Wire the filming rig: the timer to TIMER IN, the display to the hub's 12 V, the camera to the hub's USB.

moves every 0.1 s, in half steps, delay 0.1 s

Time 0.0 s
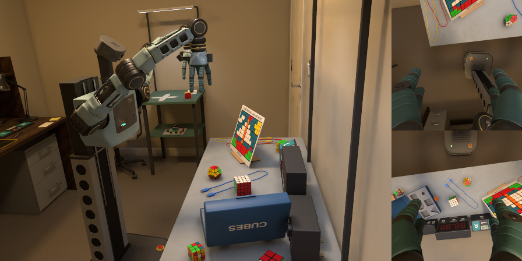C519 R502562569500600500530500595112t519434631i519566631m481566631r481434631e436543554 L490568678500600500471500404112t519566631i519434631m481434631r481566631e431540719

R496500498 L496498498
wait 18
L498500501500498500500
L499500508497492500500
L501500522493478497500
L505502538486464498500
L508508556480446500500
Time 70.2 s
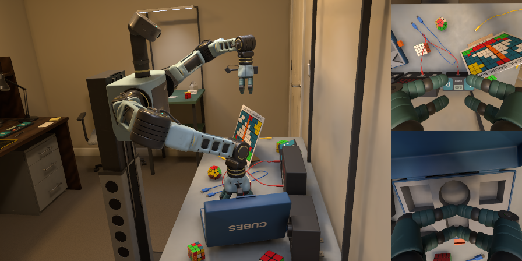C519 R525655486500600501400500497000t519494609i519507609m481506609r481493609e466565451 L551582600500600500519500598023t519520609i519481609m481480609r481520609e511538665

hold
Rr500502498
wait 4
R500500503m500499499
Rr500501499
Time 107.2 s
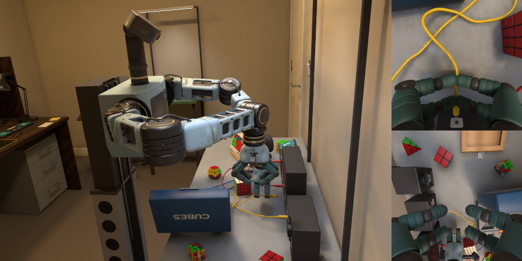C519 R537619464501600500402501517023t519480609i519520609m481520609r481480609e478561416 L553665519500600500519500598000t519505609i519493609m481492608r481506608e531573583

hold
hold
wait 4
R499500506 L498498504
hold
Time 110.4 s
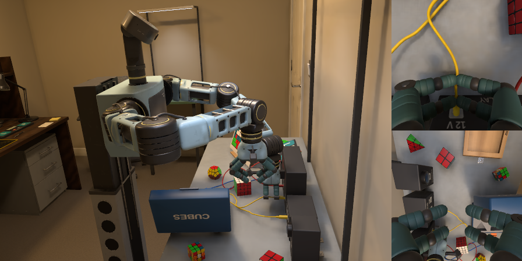C519 R536617464501600500401501510023t519480609i519520609m481520609r481480609e478561415 L561666518500600500519500598000t519505609i519493609m481492608r481506609e529577579

L507498500
L501498502
L497498502
L495498504
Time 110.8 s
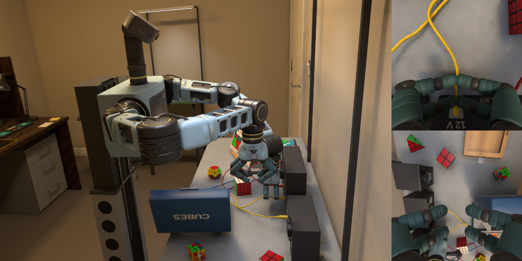C519 R537617464500600500401500510023t519480609i519520609m481520609r481480609e478561415 L561666518501600500519500598000t519505609i519493609m481492608r481506609e530576580

L492498503
hold
Lt500492493i500512490m500511491r500489491
Lt500491493i500513489m500512490r500488490
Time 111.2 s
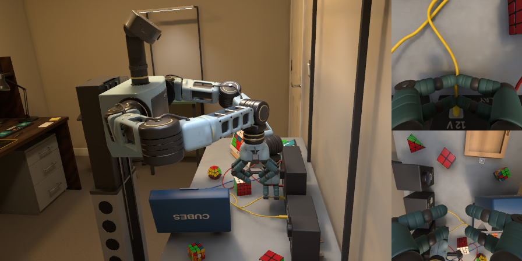C519 R537617464500600500401500510023t519480609i519520609m481520609r481480609e477561415 L560666518501600500519500598000t519505609i519493609m481492608r481506609e530576580

hold
hold
hold
hold
hold
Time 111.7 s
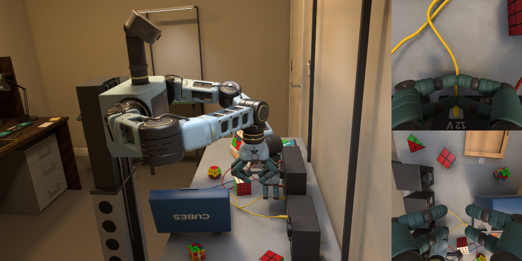C519 R537617464500600500401500510023t519480609i519520609m481520609r481480609e477561415 L560666518500600500519500598000t519505609i519493609m481492608r481506609e530576580

hold
hold
hold
hold
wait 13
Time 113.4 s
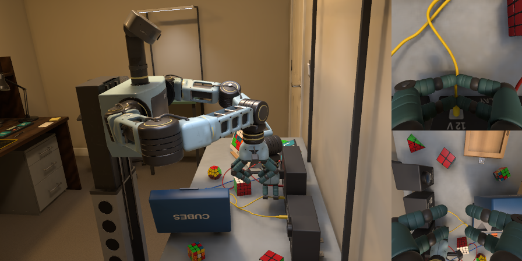C519 R537617464500600500401500510023t519480609i519520609m481520609r481480609e477561415 L560666518500600500519500598000t519505609i519493609m481492608r481506609e530576580

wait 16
Lt500494495i500509493m500508494r500492494
Lt500496497i500507495m500505496r500495496
hold
hold
R496498505500494500500 L500498503t500497497i500505496m500504497r500497497
R493500510500484500500 L501498502t500504499i500497498m500497499r500504499
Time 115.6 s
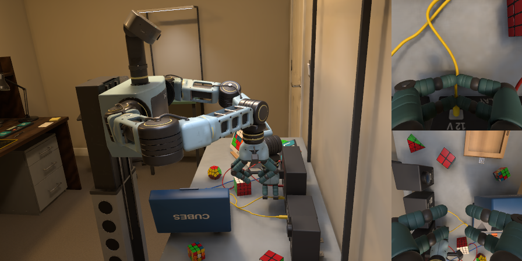C519 R537617464500600500401500510023t519480609i519520609m481520609r481480609e477561415 L560666518500600500519500598000t519506609i519493609m481492608r481506609e530576580

R488504521500466500500 Lt500511500i500490500m500491501r500511501
R482508533500448500500 Lt500513500i500488500m500489501r500512501
R476510542500432500500e514500509 Li500489500m500490501r500511501
R474510546500422500500e514498509 Li500494500r500506500
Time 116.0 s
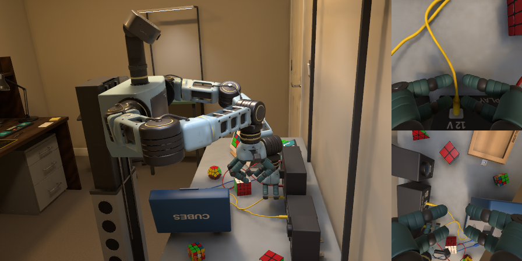C519 R534619468500600500402500483023t519480609i519520609m481520609r481480609e478561416 L560666518500600500519500598019t519518609i519483609m481483609r481517609e530576580

R472512550500416500500e517498510 L497494502m500498500e500494497
R470512551500414500500 L497486502e502488499
R470512551500412500500 L495470504
R470512551500412500500 L492452503
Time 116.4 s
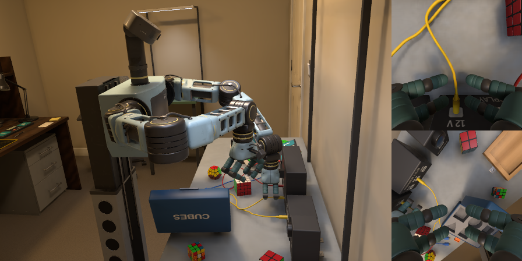C519 R530621475500600500419500442023t519480609i519520609m481520609r481480609e480561417 L560665518501600500519500598023t519520609i519481609m481481609r481520609e530575580

R470512551500412500500 L486438505500502500500
R470512551500414500500 L481430508500508500500
R470514551500414500500e525502517 L469430515500524500500
R470514551500414500500e526502518 L454434526501542502500
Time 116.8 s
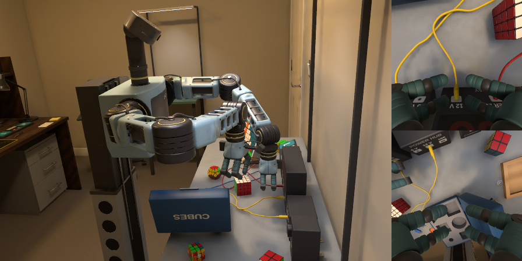C519 R525623485500600499465500407023t519480609i519520609m481520609r481480609e485562420 L557653519501600500524500597023t519520609i519480609m481481609r481520609e531566585

R470512551501414502500e528498524 L440444536501562502500
R470514551501414502500 L430456543500576503500
R472512550500416500500 L428470550500584503500
R474510549500420500500 L429480552501588502500
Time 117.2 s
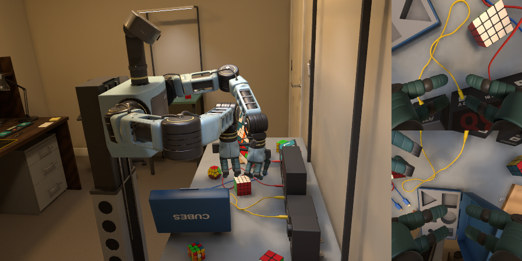C519 R520626494500600500515500401023t519480609i519520609m481520609r481480609e490563424 L547645526501600499560500580023t519520609i519480609m481481609r481520609e531560595

R477508539500432500500 L433492554501590502500
R482506530500448500500 L433498554501590502500
R488504518500468500500 L434502555501590502500e490488547
L435504554501590502500
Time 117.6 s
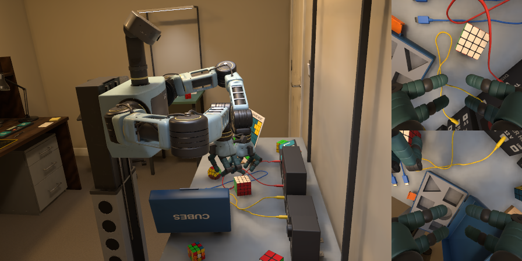C519 R517627499500600499546499411023t519480609i519520609m481520609r481480609e493563427 L537644534501600499590500544023t519520609i519480609m481481609r481520609e529558603

L435504554501590502500
L434504552501590502500
L435504554501588502500
L435508554500586500500
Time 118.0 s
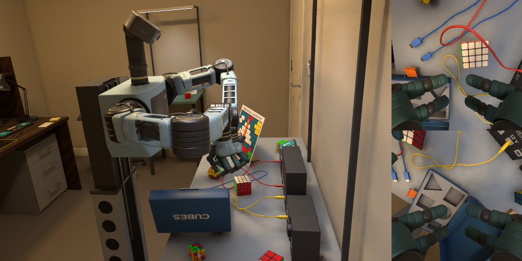C519 R517627500500600499550499413023t519480609i519520609m481520609r481480609e493563428 L526644543500600499600500492023t519520609i519480609m481481609r481520609e527556611

L437518556500578500500e484500539
L436532558498570501500e483504542
L440546561500562503500e482528547
L443558561498554504500e477556556
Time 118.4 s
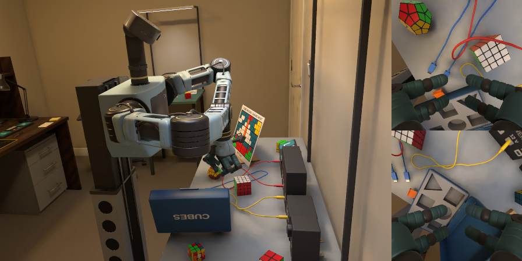C519 R517627500500600500550500413023t519480609i519520609m481520609r481480609e493563428 L514649554500600499583499444023t519520609i519480609m481481609r481520609e523558621

L451564555498544504500e473572559
L460566544497534502500e470576551
L472560530498522501500e476568535
L485548516500512500500e486550518
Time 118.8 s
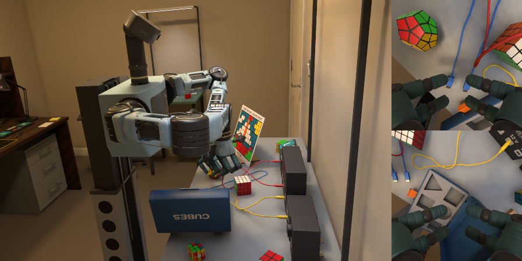C519 R517627500500600499549499413023t519480609i519520609m481520609r481480609e493563428 L507659561497600497569500428023t519520609i519480609m481481609r481520609e520567629

L493530507e491532509
Le497516500
L497504500
hold
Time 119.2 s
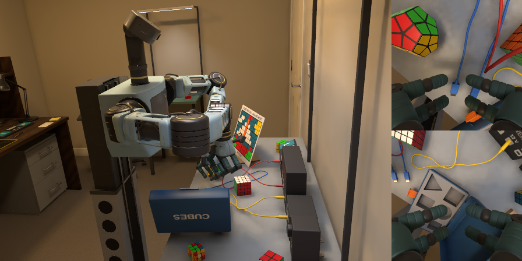C519 R517627500500600499549499413023t519480609i519520609m481520609r481480609e493563428 L506664563497600498567500425023t519520609i519480609m481481609r481520609e518574631

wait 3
R498500497 L499498498
L499500496
hold
L499500498
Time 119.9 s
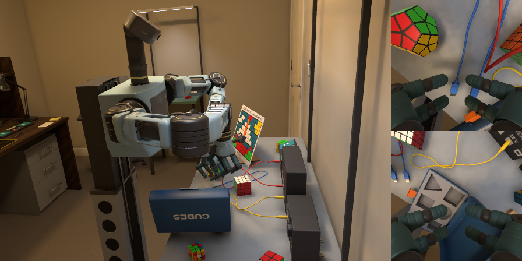C519 R517627499500600499549499413023t519480609i519520609m481520609r481480609e493563427 L506664563497600498567500426023t519520609i519480609m481481609r481520609e518574631

hold
hold
hold
L497510500500502500500
L498522501500504500500e497520500
